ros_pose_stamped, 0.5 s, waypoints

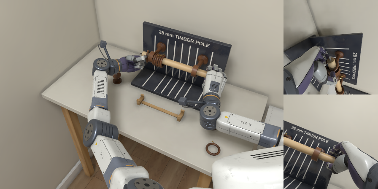R 683 189 179, 84 24 -49, 52 -9 85, 21, tips 15 30 123, 21 67 125, 4 67 125, -12 62 122, -27 64 109. L 723 461 176, 36 -91 22, -79 -18 58, 32, tips 15 -16 108, 16 -80 108, 6 -45 64, -10 -43 57, -22 -41 52. Base. Camera -138 130 866, 65 28 -71, 38 -93 -2
right_pose: {position: {x: 0.6830, y: 0.1892, z: 0.1795}, orientation: {x: 0.594, y: 0.625, z: 0.436, w: 0.256}}
right_gripper: {position: 0.0215}
right_thumb: {thumb_x: 0.0150, thumb_y: 0.0304, thumb_z: 0.1234}
right_index: {index_x: 0.0209, index_y: 0.0669, index_z: 0.1253}
right_middle: {middle_x: 0.0040, middle_y: 0.0668, middle_z: 0.1248}
right_ring: {ring_x: -0.0123, ring_y: 0.0620, ring_z: 0.1218}
right_little: {little_x: -0.0273, little_y: 0.0637, little_z: 0.1094}
left_pose: {position: {x: 0.7230, y: 0.4607, z: 0.1757}, orientation: {x: 0.602, y: -0.170, z: 0.477, w: 0.617}}
left_gripper: {position: 0.0318}
left_thumb: {thumb_x: 0.0155, thumb_y: -0.0155, thumb_z: 0.1078}
left_index: {index_x: 0.0157, index_y: -0.0798, index_z: 0.1084}
left_middle: {middle_x: 0.0063, middle_y: -0.0448, middle_z: 0.0644}
left_ring: {ring_x: -0.0098, ring_y: -0.0427, ring_z: 0.0570}
left_little: {little_x: -0.0218, little_y: -0.0414, little_z: 0.0515}
base: {forward: 0.0000, left: 0.0000, turn_left: 0.000}

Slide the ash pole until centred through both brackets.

right_pose: {position: {x: 0.6828, y: 0.1892, z: 0.1796}, orientation: {x: 0.594, y: 0.625, z: 0.437, w: 0.256}}
right_gripper: {position: 0.0066}
right_thumb: {thumb_x: 0.0181, thumb_y: 0.0568, thumb_z: 0.1132}
right_index: {index_x: 0.0201, index_y: 0.0463, index_z: 0.1183}
right_middle: {middle_x: 0.0039, middle_y: 0.0563, middle_z: 0.1214}
right_ring: {ring_x: -0.0123, ring_y: 0.0619, ring_z: 0.1219}
right_little: {little_x: -0.0274, little_y: 0.0641, little_z: 0.1094}
left_pose: {position: {x: 0.7185, y: 0.4664, z: 0.1744}, orientation: {x: 0.602, y: -0.170, z: 0.477, w: 0.617}}
left_gripper: {position: 0.0393}
left_thumb: {thumb_x: 0.0143, thumb_y: -0.0092, thumb_z: 0.1164}
left_index: {index_x: 0.0148, index_y: -0.0856, index_z: 0.1170}
left_middle: {middle_x: 0.0063, middle_y: -0.0443, middle_z: 0.0637}
left_ring: {ring_x: -0.0100, ring_y: -0.0423, ring_z: 0.0568}
left_little: {little_x: -0.0219, little_y: -0.0414, little_z: 0.0507}
